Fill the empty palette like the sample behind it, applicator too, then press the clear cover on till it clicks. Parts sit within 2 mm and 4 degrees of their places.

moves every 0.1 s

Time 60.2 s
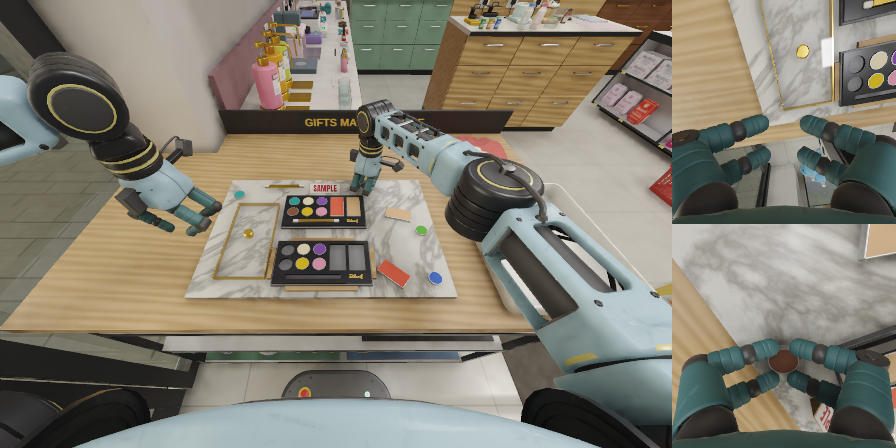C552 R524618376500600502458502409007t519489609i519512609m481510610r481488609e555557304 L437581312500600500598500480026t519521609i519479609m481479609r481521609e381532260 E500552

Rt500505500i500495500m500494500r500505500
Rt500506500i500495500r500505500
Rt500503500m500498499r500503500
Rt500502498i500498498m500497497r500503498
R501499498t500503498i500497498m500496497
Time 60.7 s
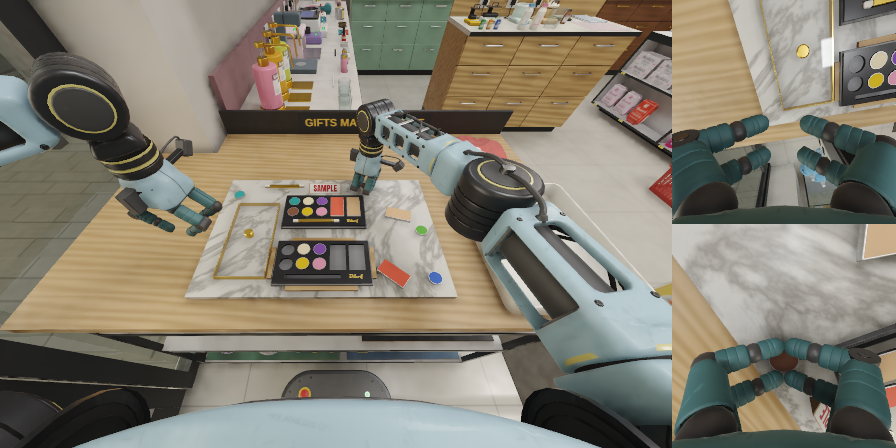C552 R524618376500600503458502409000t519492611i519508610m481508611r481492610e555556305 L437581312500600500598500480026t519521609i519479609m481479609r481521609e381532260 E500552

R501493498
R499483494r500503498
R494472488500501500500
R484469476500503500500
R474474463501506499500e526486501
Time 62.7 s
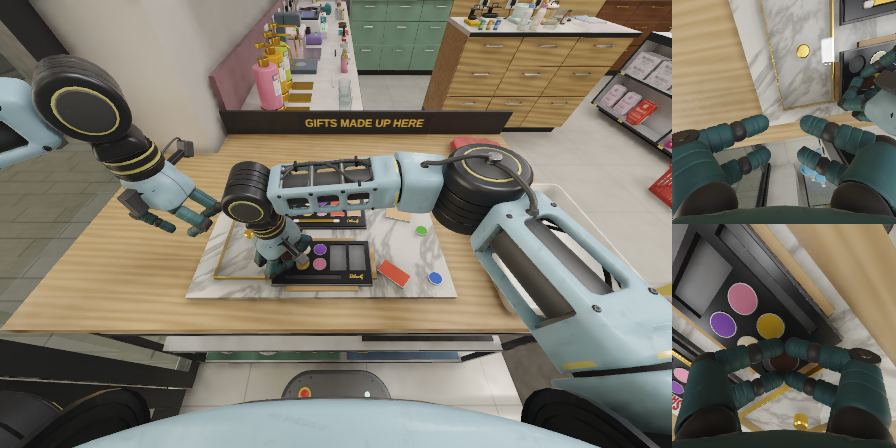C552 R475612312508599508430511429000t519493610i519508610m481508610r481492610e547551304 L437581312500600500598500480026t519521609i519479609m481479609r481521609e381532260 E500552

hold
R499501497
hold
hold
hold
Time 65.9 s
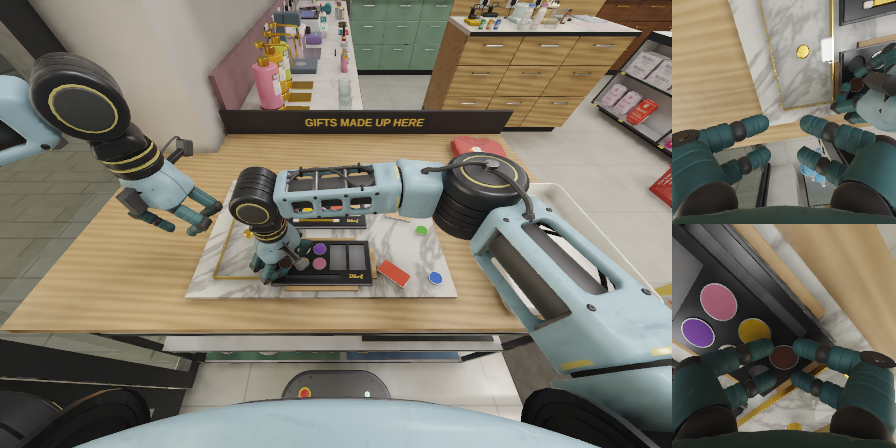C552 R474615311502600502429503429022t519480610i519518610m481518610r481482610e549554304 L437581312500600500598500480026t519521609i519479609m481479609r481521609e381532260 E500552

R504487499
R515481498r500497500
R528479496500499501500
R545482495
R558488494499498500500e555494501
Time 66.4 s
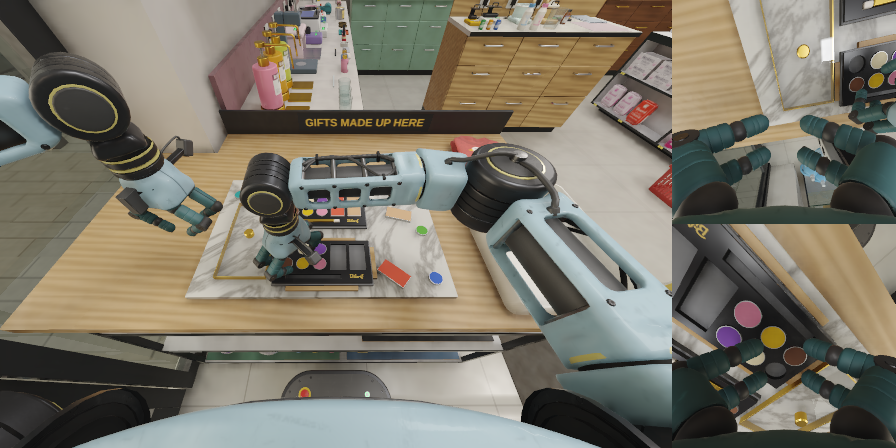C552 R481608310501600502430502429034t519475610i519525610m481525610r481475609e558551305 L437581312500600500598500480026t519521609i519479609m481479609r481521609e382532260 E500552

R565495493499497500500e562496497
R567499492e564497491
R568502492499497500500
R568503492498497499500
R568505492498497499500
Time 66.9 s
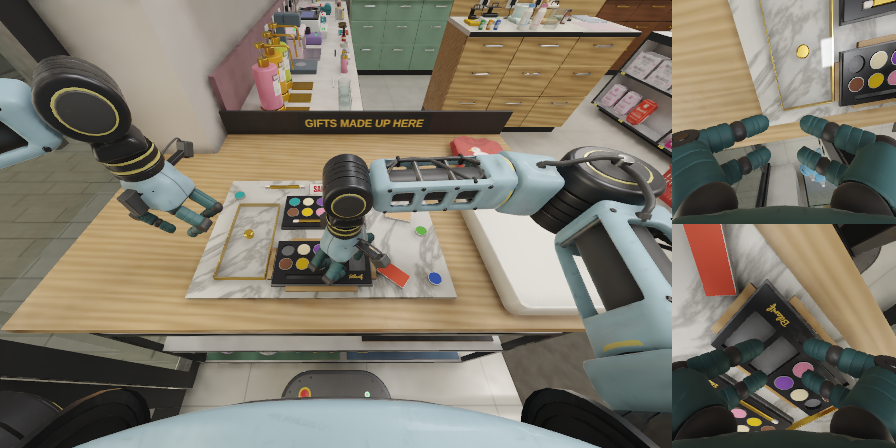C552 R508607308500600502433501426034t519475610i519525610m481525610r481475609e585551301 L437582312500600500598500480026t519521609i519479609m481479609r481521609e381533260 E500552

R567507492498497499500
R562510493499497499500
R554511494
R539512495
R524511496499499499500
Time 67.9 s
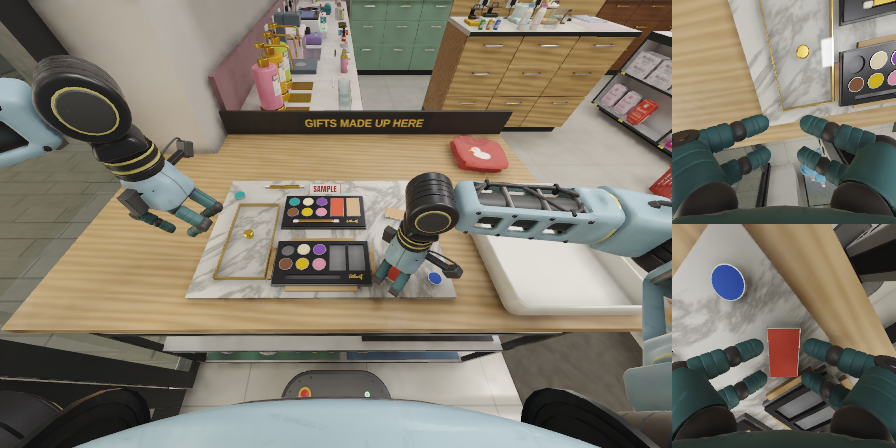C552 R535613305500600500436500423034t519475610i519525610m481525610r481475609e609554285 L437582313500600500598500480026t519521609i519479609m481479609r481521609e381532260 E500552

hold
hold
hold
hold
R499500500
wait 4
R500504499
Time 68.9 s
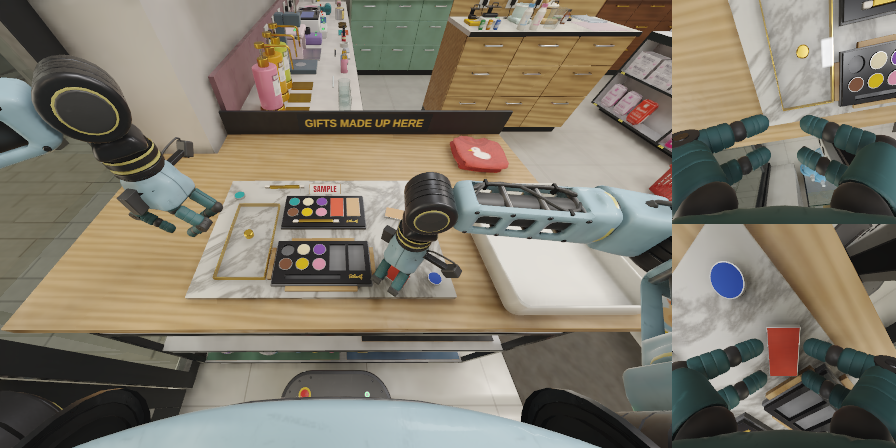C552 R535614305500600500436500423034t519475610i519525610m481525610r481475609e609554286 L437582313500600500598500480026t519521609i519479609m481479609r481521609e381532260 E500552

R500509500
R500512500501501500500
R500511499
R500507499
hold
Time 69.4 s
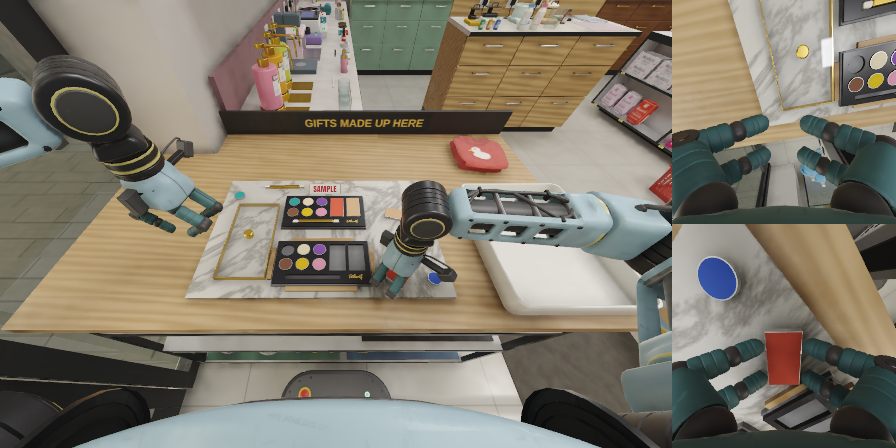C552 R535617305500600500435500424034t519475610i519525610m481525610r481475609e608556286 L437582313500600500598500480026t519521609i519479609m481479609r481521609e381532260 E500552

hold
hold
R501501499t500504499i500496499m500496499r500505499
R501502499
Rt500505500i500495500r500505500
Rt500505500i500495500m500495500r500505500
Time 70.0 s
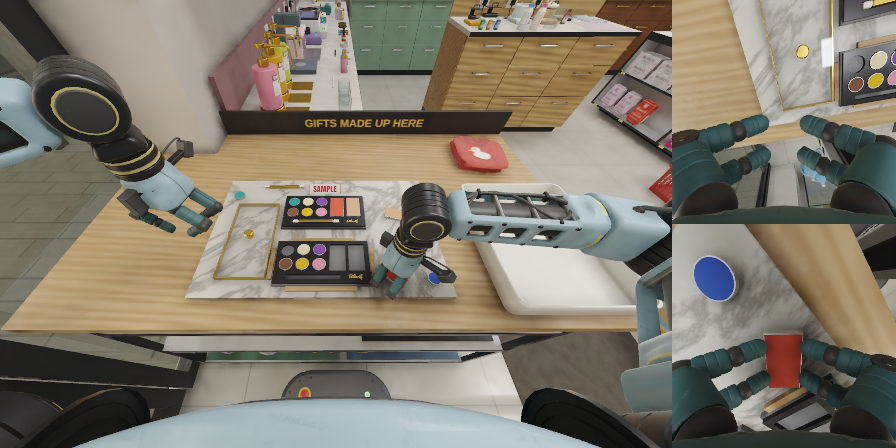C552 R535618305500600500435501424027t519478609i519521609m481522609r481479609e608556286 L437582313500600500598500480026t519521609i519479609m481479609r481521609e381532260 E500552

Rt500505500i500495500m500495500r500505500
Rt500505500i500495500m500495500r500502500
R500501499t500501499i500499499m500499499
Rt500503497i500496497m500496497r500504497
Ri500495496m500495496r500505496
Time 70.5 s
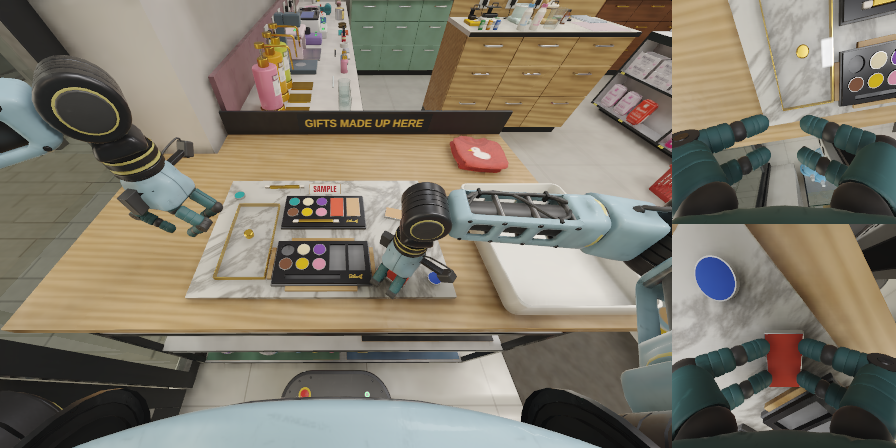C552 R535618305500600500435501424024t519480609i519520609m481520609r481480609e608556286 L437582313500600500598500480026t519521609i519479609m481479609r481521609e381533260 E500552

Ri500495497m500495497r500505497
R500498499e500495501
R500493499
R498483500500502500500
R493472501500505500500
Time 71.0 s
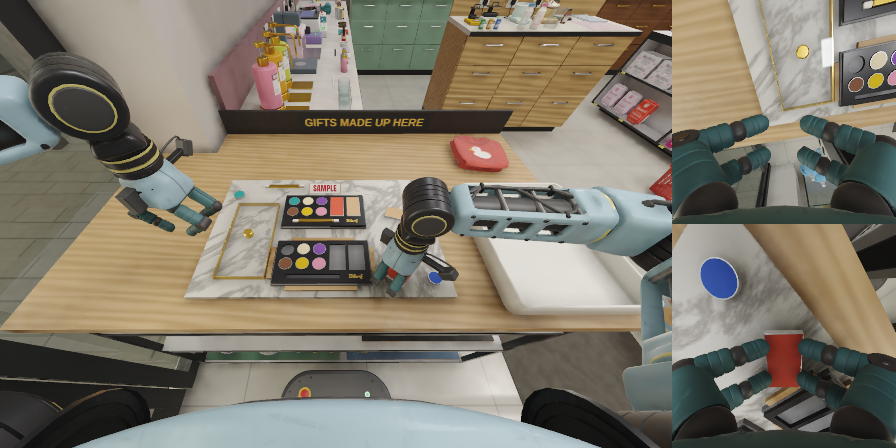C552 R534614305500600500434501425024t519480609i519520609m481520609r481480609e608554286 L437581313500600500598500480026t519521609i519479609m481479609r481521609e381532260 E500552

R484468504502513499500
R472473508503522498500
R462483511504529497500
R457493512504533496500
R455499512504535497500
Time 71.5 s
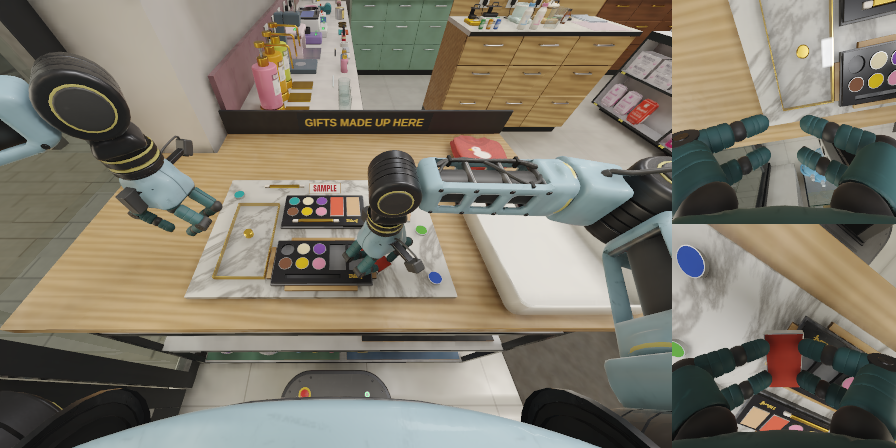C552 R521606310505600504412506452024t519480609i519520609m481520609r481480609e596550295 L437581313500600500598500480026t519521609i519479609m481479609r481521609e381532260 E500552

R456503512505535497500e448497524
R458507511505533497500e451498519
R462510511504530497500
R470513508503525498500
R480512506503517499500
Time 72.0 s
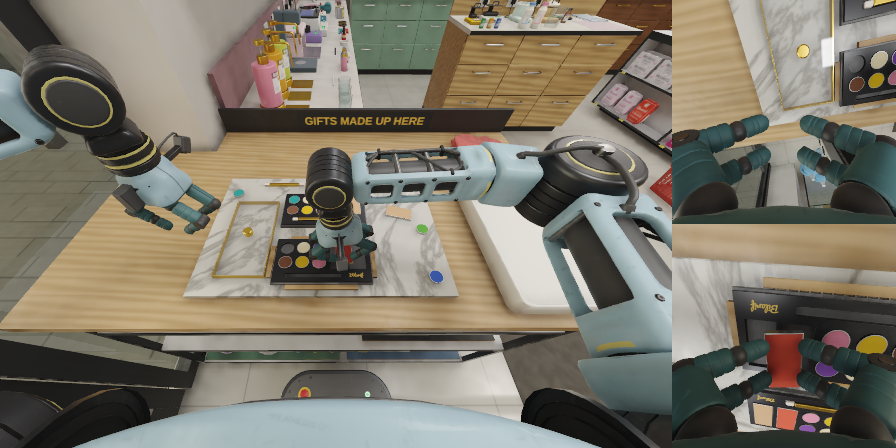C552 R505608314512599505401513495024t519480609i519520609m481520609r481480609e576548303 L437580312500600500598500480026t519521609i519479609m481479609r481521609e381532260 E500552

R490511503502509500500
hold
R499502499501501501500
R500500499
hold
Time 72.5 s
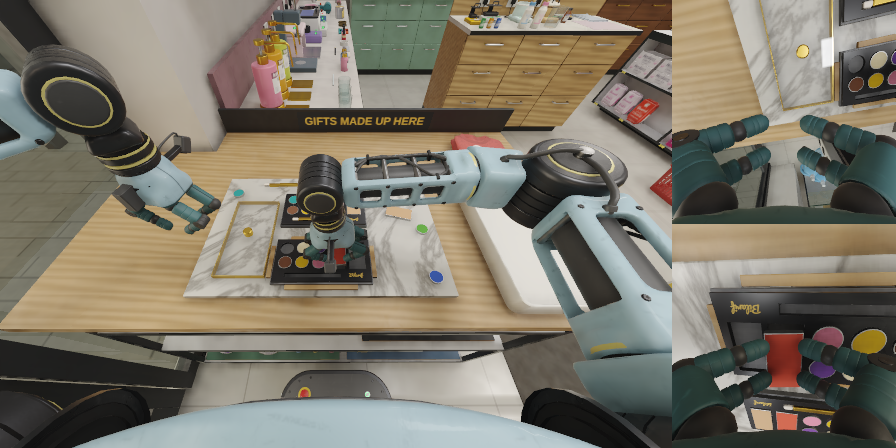C552 R503610315512599506401512501024t519480609i519520609m481520609r481480609e572550304 L437580312500600500598500480026t519521609i519479609m481479609r481521609e381532260 E500552

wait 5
R502499499
hold
hold
hold
hold
R501501499
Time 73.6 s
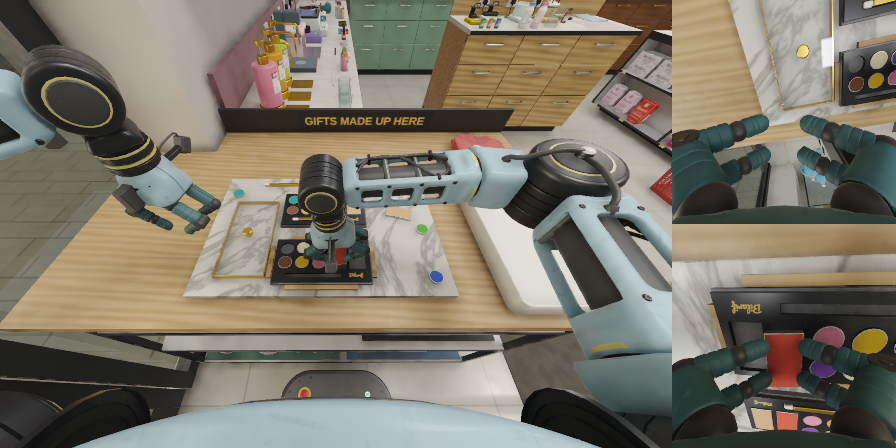C552 R503610315512599506401512501024t519480609i519520609m481520609r481480609e573550304 L437580312500600500598500480026t519521609i519479609m481479609r481521609e381532260 E500552

R501503498
R502505498
R502505498
R501504498
R499502497
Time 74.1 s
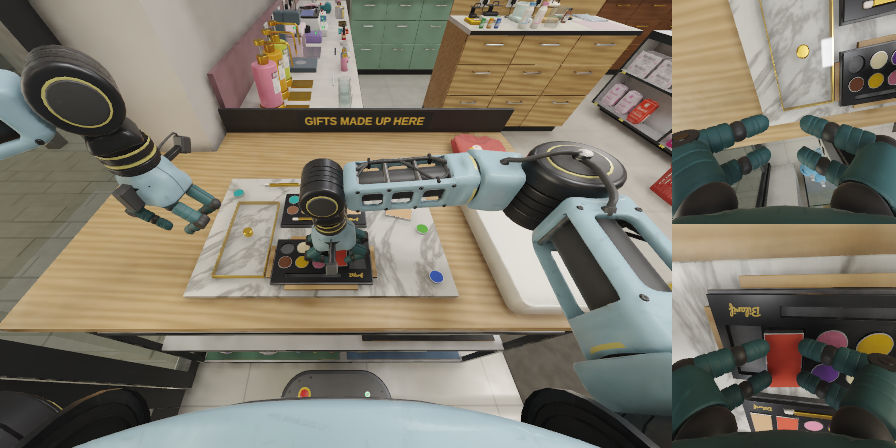C552 R504612315512599506401512501024t519480609i519520609m481520609r481480609e573551304 L437580312500600500598500480026t519521609i519479609m481479609r481521609e381532260 E500552

R498501496499500501500
R499501497498500504500
R500501498497500507500
R502502499495500510500
R502503500495500510500
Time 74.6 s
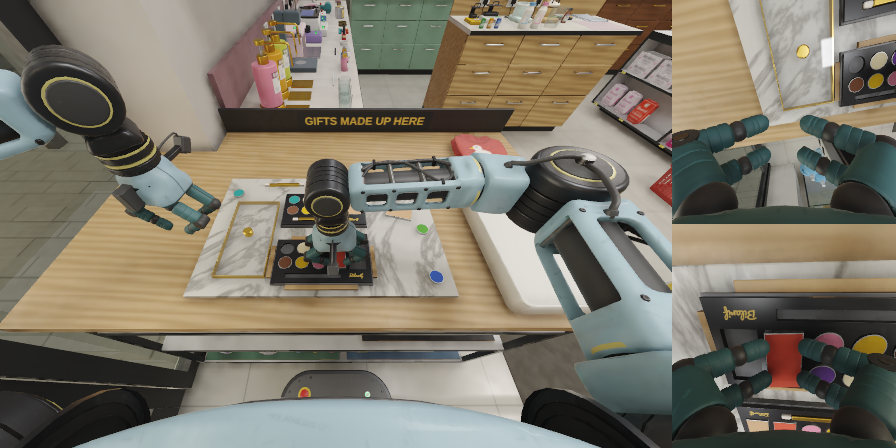C552 R503613314506600503400506500024t519480609i519520609m481520609r481480609e576552304 L437580312500600500598500480026t519521609i519479609m481479609r481521609e381532260 E500552

hold
hold
hold
R501499499t500503499i500496498m500496498r500504498
R501498499t500501499i500498499m500498499r500502499
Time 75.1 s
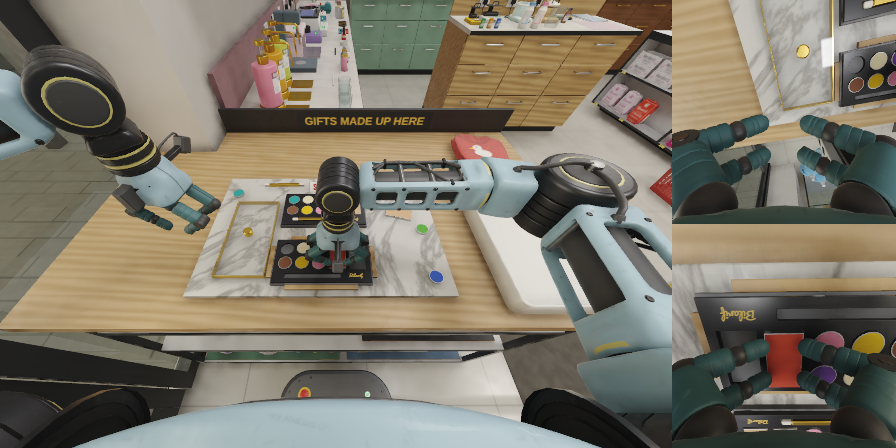C552 R503614314500600500400500500024t519480609i519520609m481520609r481480609e578554303 L437580312500600500598500480026t519521609i519479609m481479609r481521609e381532260 E500552

R501497499t500499500i500501500m500501500r500499500
R501495499t500497500i500503500m500503500r500497500
R501491499t500495500i500505500m500505500r500495500
R503486500500498500500t500493503i500507503m500507503r500492503
R511481507500491500500i500506503r500494503
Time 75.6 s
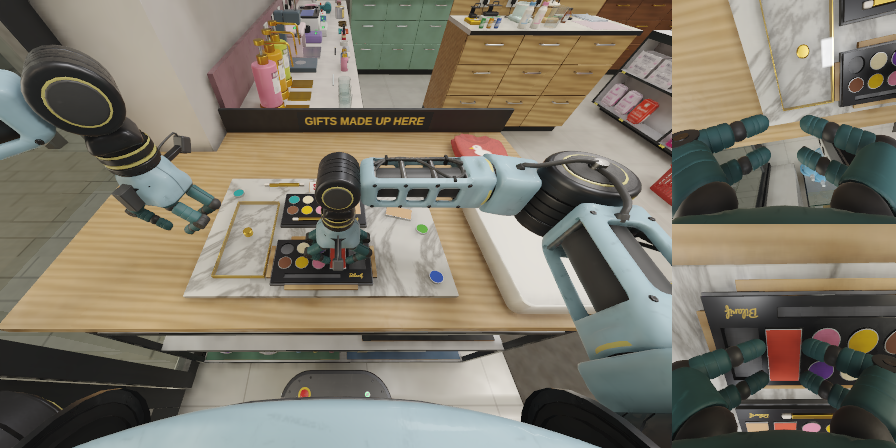C552 R503611314500600500400500500033t519475609i519524609m481524609r481476610e579553303 L437580312500600500598500480026t519521609i519479609m481479609r481521609e381532260 E500552

R520479515500483500500m500504503
R531483525500474500500
R539489531500467500500
R543495535500463500500
R544499537500462500500e525498489
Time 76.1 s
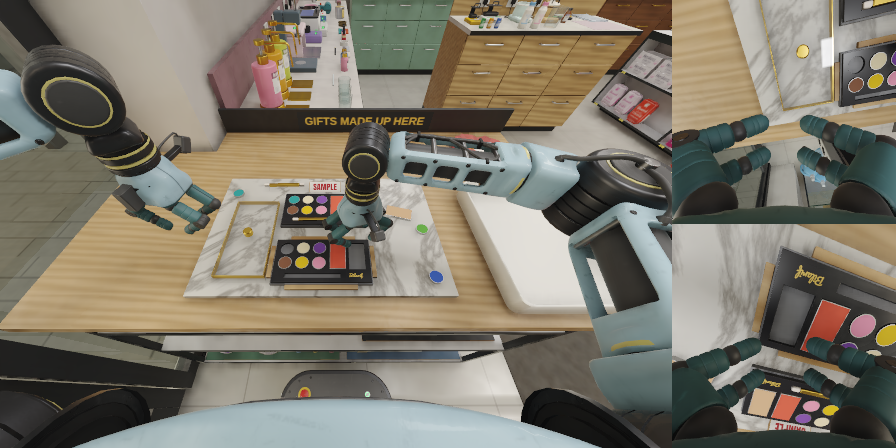C552 R515605324500600499407500464039t519472612i519528612m481528612r481472612e588551300 L437580312500600500598500480026t519521609i519479609m481479609r481521609e381532260 E500552

R544502537500461500500
R544503536501461500500
R543505536501461500500
R543507535501462499500
R540509533501464499500
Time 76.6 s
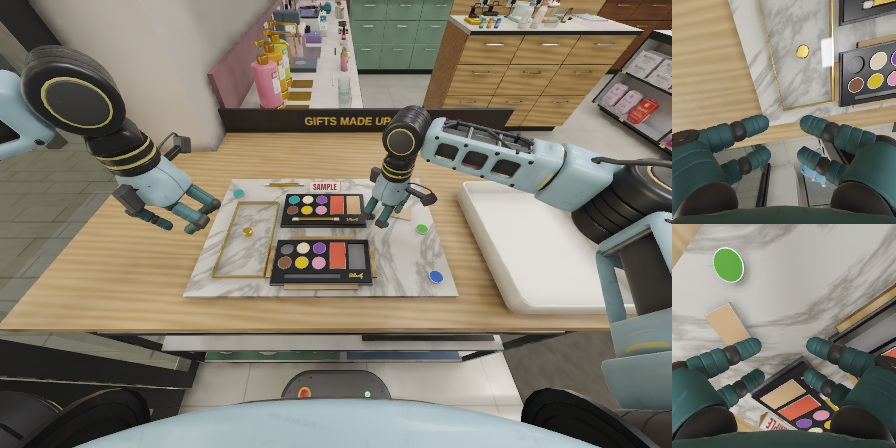C552 R533606340500600499441499420039t519472612i519528612m481528612r481472612e596551296 L437580312500600500598500480026t519521609i519479609m481479609r481521609e381532260 E500552

R536511529501468499500
R526511521501476500500
R517511513501485500500
R508508506
R503504502501497499500
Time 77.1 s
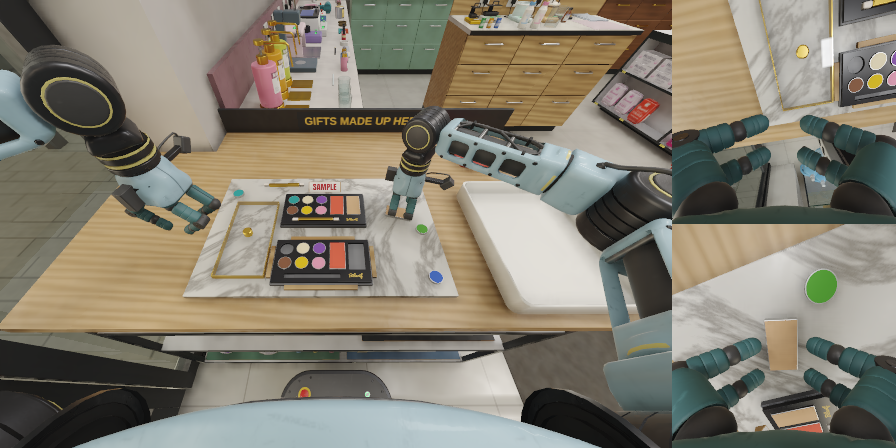C552 R544611349500600500470500405039t519472612i519528612m481528612r481472612e597553294 L437580312500600500598500480026t519521609i519479609m481479609r481521609e381532260 E500552

hold
hold
R500500499500500500500
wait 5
R500499498
hold
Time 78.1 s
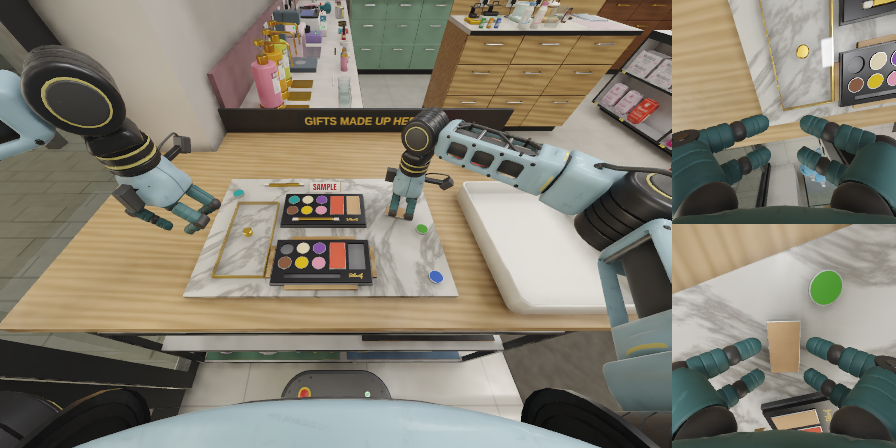C552 R544612349501600500471500404039t519472612i519528612m481528612r481472612e597554294 L437580312500600500598500480026t519521609i519479609m481479609r481521609e381532260 E500552

R500499499
hold
hold
hold
R500504499t500503497i500497497m500498497r500503497
R500509499500499501500
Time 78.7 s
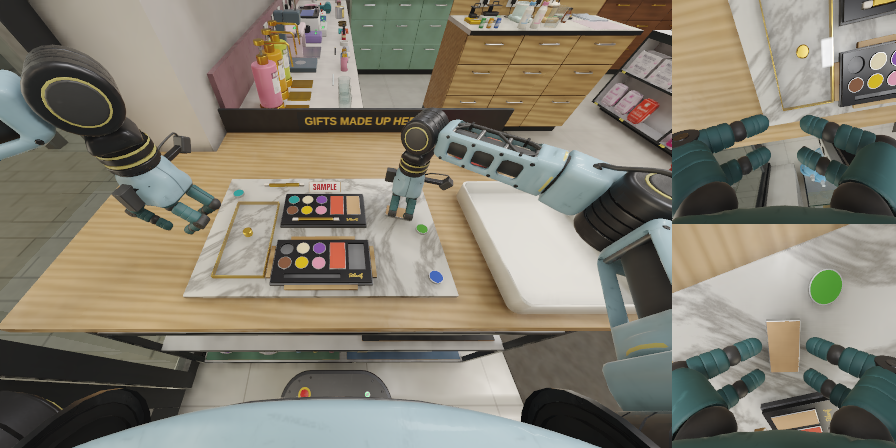C552 R544612349501600500471500404037t519474611i519527611m481527611r481473611e597554295 L437580312500600500598500480026t519521609i519479609m481479609r481521609e381532260 E500552

R501513499m500497498e500501500
R501512499t500504500i500496499m500497499r500504499e501502499
R501509499500499500500t500505500i500495500m500496499r500504500
Rt500505500i500495500r500505500
Rt500505500i500495500m500494500r500505500
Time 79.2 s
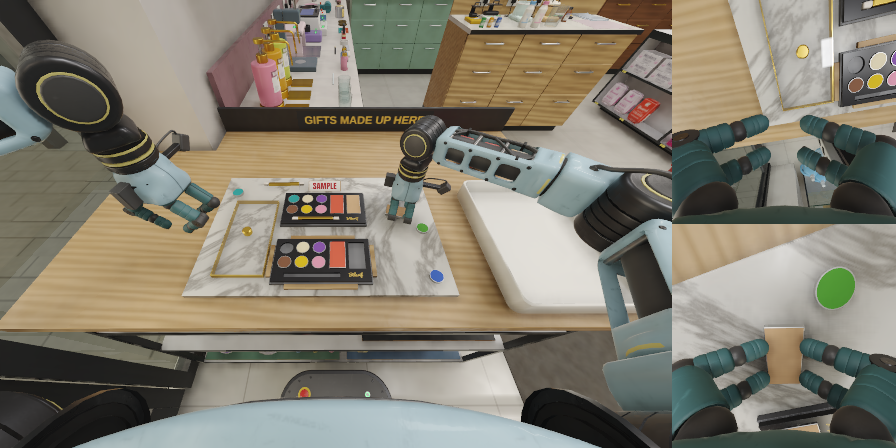C552 R544615349500600500472500404025t519480609i519521609m481522609r481479609e597554295 L437579312500600500598500480026t519521609i519479609m481479609r481521609e381532260 E500552

Rt500505500i500495500m500495500r500505500
Rt500503500i500495500m500495500r500505500
Rt500501499i500498499m500499499r500501499
Rt500503497i500496497m500496497r500504497
Rt500504497i500495496m500495496r500505496
R501498499
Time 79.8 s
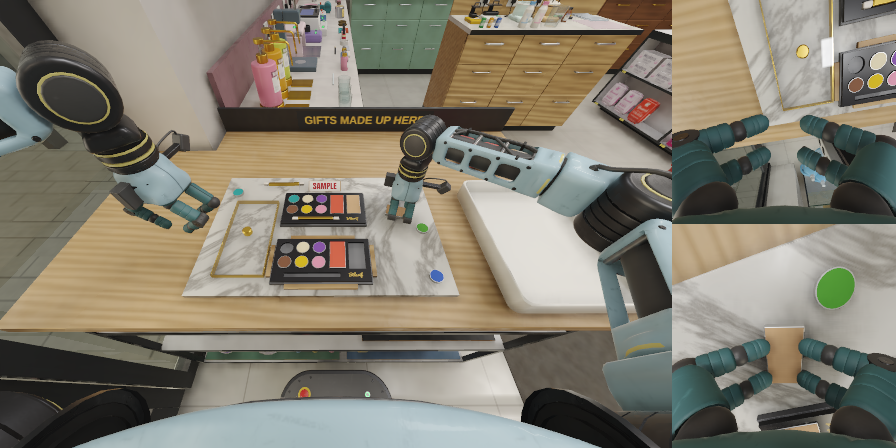C552 R544615349500600500472500404024t519481609i519520609m481520609r481481609e597554295 L437579312500600500598500480026t519521609i519479609m481479609r481521609e381532260 E500552

R500493498
R499483497501502500500
R495472493501506500500
R490468487502514499500
R482472479502523499500
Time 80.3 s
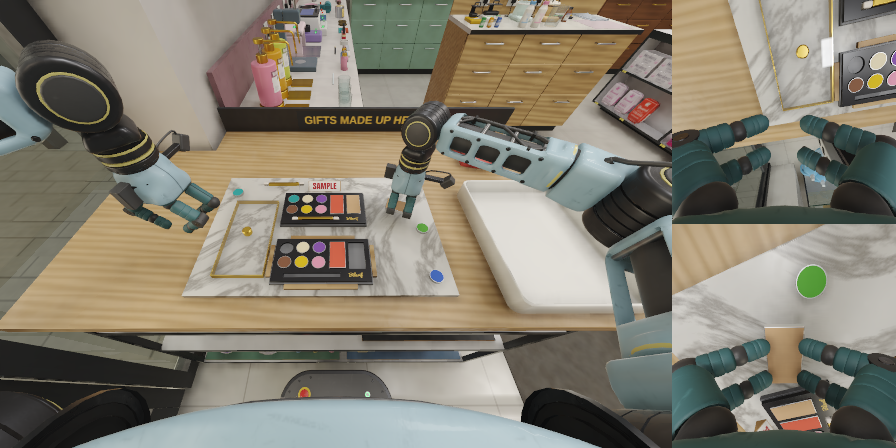C552 R542606347501600501463501407024t519481609i519521609m481521609r481481609e598551294 L437579312500600500598500480026t519521609i519479609m481479609r481521609e381532260 E500552

R476482472503530498500
R473490469503533498500
R473496468503535498500e492495505
R473499468503535499500e490496506
R473501468503535499500e488497507
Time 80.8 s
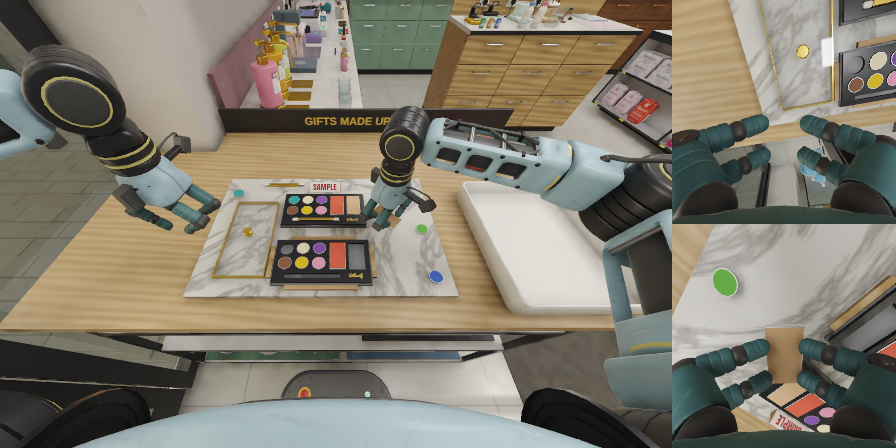C552 R530604334505600505424507435024t519481609i519521609m481521609r481481609e596550295 L437580312500600500598500480026t519521609i519479609m481479609r481521609e381532260 E500552

R473503468503535499500e483499509
R472504468503535499500e480499510
R472505468503535499500
R474507470503533499500
R477509472503531499500
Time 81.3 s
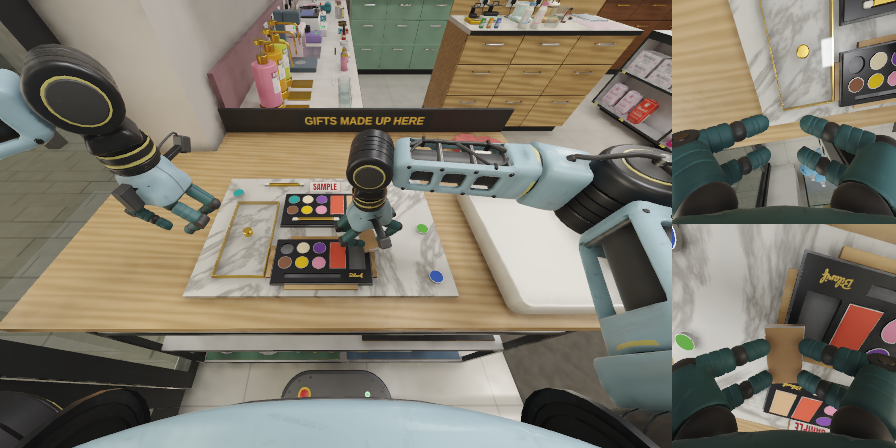C552 R519606322510599507403511480024t519481609i519521609m481521609r481481609e588549299 L437579312500600500598500480026t519521609i519479609m481479609r481521609e381532260 E500552

R481511477502525499500
R487512484501517499500
R493509491500510500500
R498505496
R500502498
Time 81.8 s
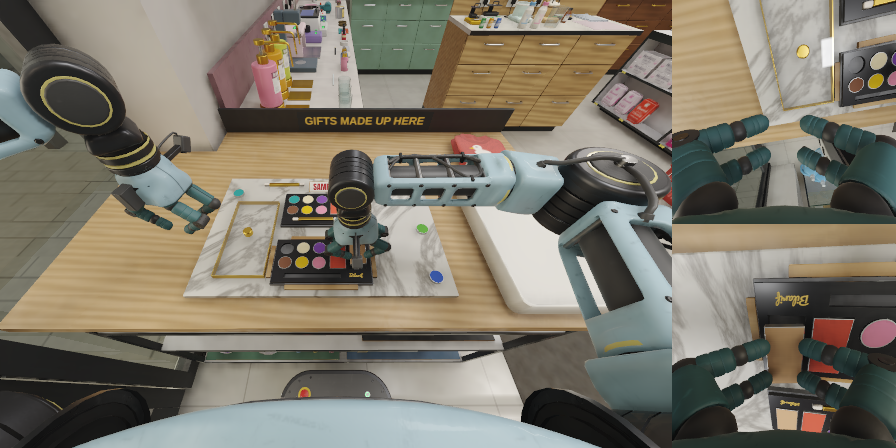C552 R514610317513599505401513501024t519481609i519521609m481521609r481481609e583551301 L437579312500600500598500480026t519521609i519479609m481479609r481521609e381532260 E500552

hold
hold
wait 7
R502501499
R503503498
R503504497
